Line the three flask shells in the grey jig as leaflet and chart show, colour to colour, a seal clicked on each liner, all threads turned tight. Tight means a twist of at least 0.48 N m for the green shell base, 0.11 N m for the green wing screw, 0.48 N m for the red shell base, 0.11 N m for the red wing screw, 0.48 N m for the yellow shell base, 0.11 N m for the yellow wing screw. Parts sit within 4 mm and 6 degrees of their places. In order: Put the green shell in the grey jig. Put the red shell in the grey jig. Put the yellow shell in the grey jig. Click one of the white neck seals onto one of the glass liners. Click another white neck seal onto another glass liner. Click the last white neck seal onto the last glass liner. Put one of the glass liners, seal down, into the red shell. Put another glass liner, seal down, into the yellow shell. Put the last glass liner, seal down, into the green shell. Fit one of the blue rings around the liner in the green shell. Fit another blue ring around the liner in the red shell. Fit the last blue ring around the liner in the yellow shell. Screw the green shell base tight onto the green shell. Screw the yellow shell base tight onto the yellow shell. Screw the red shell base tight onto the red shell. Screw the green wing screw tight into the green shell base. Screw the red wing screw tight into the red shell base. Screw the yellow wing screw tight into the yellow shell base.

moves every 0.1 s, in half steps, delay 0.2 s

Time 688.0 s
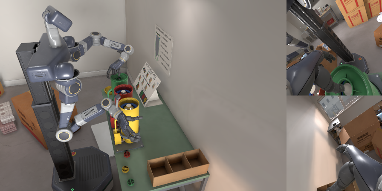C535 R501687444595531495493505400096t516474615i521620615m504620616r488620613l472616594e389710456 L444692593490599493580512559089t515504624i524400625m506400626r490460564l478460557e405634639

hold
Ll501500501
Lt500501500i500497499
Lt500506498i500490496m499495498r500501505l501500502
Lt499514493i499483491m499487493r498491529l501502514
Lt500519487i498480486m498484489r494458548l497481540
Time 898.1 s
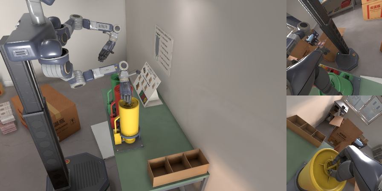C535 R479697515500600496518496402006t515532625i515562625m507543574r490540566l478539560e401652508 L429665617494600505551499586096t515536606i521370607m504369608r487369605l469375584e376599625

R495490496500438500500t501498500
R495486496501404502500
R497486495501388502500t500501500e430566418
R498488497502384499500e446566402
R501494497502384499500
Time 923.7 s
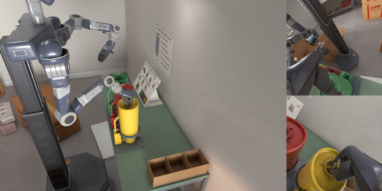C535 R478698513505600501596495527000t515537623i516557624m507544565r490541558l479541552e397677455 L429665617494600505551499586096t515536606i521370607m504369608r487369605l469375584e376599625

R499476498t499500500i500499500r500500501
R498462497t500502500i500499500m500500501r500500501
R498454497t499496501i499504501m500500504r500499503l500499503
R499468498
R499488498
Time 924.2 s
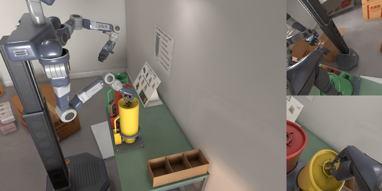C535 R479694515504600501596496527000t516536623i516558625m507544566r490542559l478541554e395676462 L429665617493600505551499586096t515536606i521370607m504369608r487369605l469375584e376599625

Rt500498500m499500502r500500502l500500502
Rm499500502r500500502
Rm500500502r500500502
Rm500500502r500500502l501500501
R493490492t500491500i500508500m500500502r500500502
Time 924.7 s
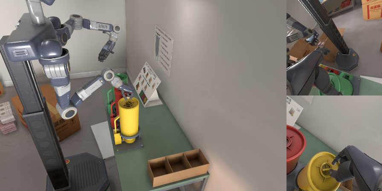C535 R479690515504600501596496528006t515532624i515562625m506544571r490541563l478540558e395676466 L429665617493600505551499586096t515536606i521370607m504369608r487369605l469375584e376599625

R485472486t500485500i500515500m500500502
R474452476t500486500i500513500m500500502l500499501
R464438468
R462440467
R468452470502500499500
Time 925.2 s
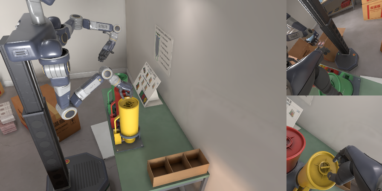C535 R476684512504600501596495527024t515520624i515575625m506544574r490541566l479540559e395676465 L429665617493600505551499586096t515536606i521370607m504369608r487369605l469375584e376599625

R479470480
R492488491
R498498497
hold
hold
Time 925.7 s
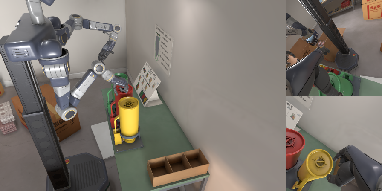C535 R469673507505600502596494527028t515517624i515576625m506544574r490541566l478539559e395676464 L429665617494600505551499586096t515536606i521370607m504369608r487369605l469375584e376599625

hold
hold
R499498494
hold
hold
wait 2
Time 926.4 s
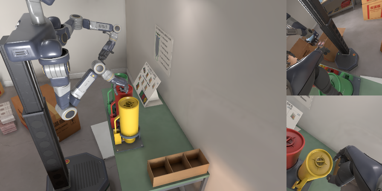C535 R469673507505600502596495527028t515517624i515576625m506544574r490541566l478539559e395676465 L429665617494600505551499586096t515536606i521370607m504369608r487369605l469375584e376599625

hold
hold
hold
hold
hold
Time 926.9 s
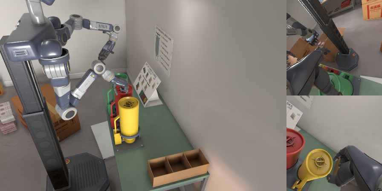C535 R469673507505600502596495527028t515517624i515576625m506544574r490541566l478539559e395676464 L429665617494600505551499586096t515536606i521370607m504369608r487369605l469375584e376599625

hold
hold
hold
hold
hold
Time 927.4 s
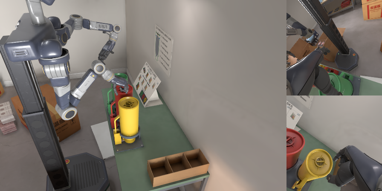C535 R469673507505600502596495527028t515517624i515576625m506544574r490541566l478539559e395676464 L429665617494600505551499586096t515536606i521370607m504369608r487369605l469375584e376599625

done
